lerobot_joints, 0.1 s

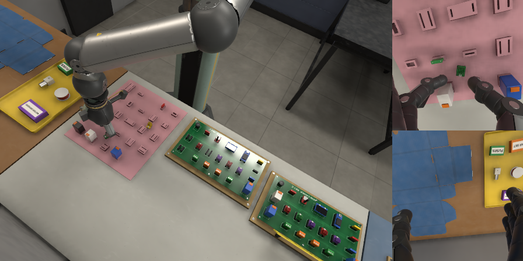R joints -34 136 23 90 -69 37 30, 536 -449 333, 0 0 -100, 0 100 0, 126, tips 0 -75 145, 23 74 147, 0 74 147, -23 74 147. L joints 87 17 -110 76 -66 5 47, 575 72 56, -2 -8 -100, 24 97 -8, 28, tips 0 23 145, 23 -96 135, 0 -22 147, -23 -101 131. Torso joints 780. Base. Camera 795 484 728, -51 -21 -84, -56 82 13
{"right_j1.pos": -33.6, "right_j2.pos": 136.4, "right_j3.pos": 23.3, "right_j4.pos": 90.1, "right_j5.pos": -69.1, "right_j6.pos": 37.0, "right_j7.pos": 30.4, "right_grip.pos": 100, "right_thumb_x.pos": 0.0, "right_thumb_y.pos": -75.3, "right_thumb_z.pos": 145.1, "right_index_x.pos": 23.0, "right_index_y.pos": 73.6, "right_index_z.pos": 146.7, "right_middle_x.pos": 0.0, "right_middle_y.pos": 73.6, "right_middle_z.pos": 146.7, "right_ring_x.pos": -23.0, "right_ring_y.pos": 73.6, "right_ring_z.pos": 146.7, "left_j1.pos": 87.4, "left_j2.pos": 16.7, "left_j3.pos": -109.7, "left_j4.pos": 76.5, "left_j5.pos": -65.8, "left_j6.pos": 5.3, "left_j7.pos": 46.7, "left_grip.pos": 22, "left_thumb_x.pos": 0.0, "left_thumb_y.pos": 23.3, "left_thumb_z.pos": 144.7, "left_index_x.pos": 23.0, "left_index_y.pos": -95.6, "left_index_z.pos": 135.1, "left_middle_x.pos": 0.0, "left_middle_y.pos": -22.1, "left_middle_z.pos": 146.7, "left_ring_x.pos": -23.0, "left_ring_y.pos": -101.0, "left_ring_z.pos": 130.7, "t1.pos": 779.6, "forward.pos": 0.0, "left.pos": 0.0, "turn_left.pos": 0.0}

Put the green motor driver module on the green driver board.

{"right_j1.pos": -33.7, "right_j2.pos": 136.4, "right_j3.pos": 23.3, "right_j4.pos": 90.1, "right_j5.pos": -69.1, "right_j6.pos": 37.0, "right_j7.pos": 30.4, "right_grip.pos": 100, "right_thumb_x.pos": 0.0, "right_thumb_y.pos": -75.3, "right_thumb_z.pos": 145.1, "right_index_x.pos": 23.0, "right_index_y.pos": 73.6, "right_index_z.pos": 146.8, "right_middle_x.pos": 0.0, "right_middle_y.pos": 73.6, "right_middle_z.pos": 146.8, "right_ring_x.pos": -23.0, "right_ring_y.pos": 73.6, "right_ring_z.pos": 146.8, "left_j1.pos": 87.2, "left_j2.pos": 16.4, "left_j3.pos": -109.9, "left_j4.pos": 76.0, "left_j5.pos": -65.6, "left_j6.pos": 5.4, "left_j7.pos": 46.0, "left_grip.pos": 19, "left_thumb_x.pos": 0.0, "left_thumb_y.pos": 20.3, "left_thumb_z.pos": 144.7, "left_index_x.pos": 23.0, "left_index_y.pos": -102.6, "left_index_z.pos": 129.1, "left_middle_x.pos": 0.0, "left_middle_y.pos": -18.1, "left_middle_z.pos": 146.7, "left_ring_x.pos": -23.0, "left_ring_y.pos": -103.0, "left_ring_z.pos": 128.8, "t1.pos": 779.5, "forward.pos": 0.0, "left.pos": 0.0, "turn_left.pos": 0.0}
